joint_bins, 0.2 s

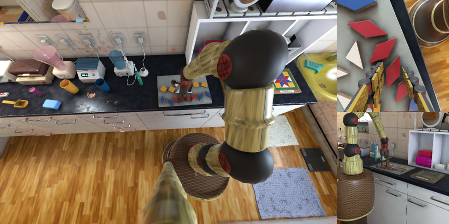R joints -16 2 40 106 0 32 118, 459 127 34, 0 0 -100, -98 20 0, 41. Torso joints 247. Camera 32 198 812, 36 3 -93, 9 -100 0

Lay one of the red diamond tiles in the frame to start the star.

128 128 128 128 128 128 128 53 128
